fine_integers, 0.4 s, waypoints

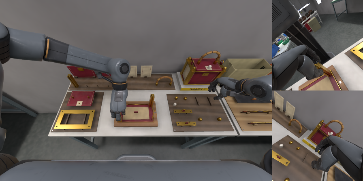R 437 -400 928, 0 0 -100, 100 1 0, 32, tips 17 22 123, 26 71 125, 6 71 124, -13 40 66. L 346 90 899, -2 4 -100, 100 1 -2, 21, tips 17 -26 124, 25 -63 125, 6 -63 124, -14 -43 56. Base. Head 0 55. Camera 123 0 1405, 57 0 -82, 0 -100 0
43664,-40015,92807,-22155,-22271,-19,3242,1718,2223,12336,2572,7112,12492,560,7118,12411,-1310,4013,6631,34562,9011,89912,-21828,-21985,-230,2080,1674,-2562,12376,2491,-6279,12544,560,-6305,12425,-1358,-4310,5628,0,0,0,-9,9604

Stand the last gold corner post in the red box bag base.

43647,-39996,92833,-22157,-22273,-19,3259,1728,2223,12333,2570,7167,12478,560,7123,12407,-1336,4078,6561,35835,10747,95588,-22804,-21014,-254,4014,1676,-1870,12361,2587,-7530,12444,560,-7512,12425,-1343,-4108,6445,16,0,2,12,9598
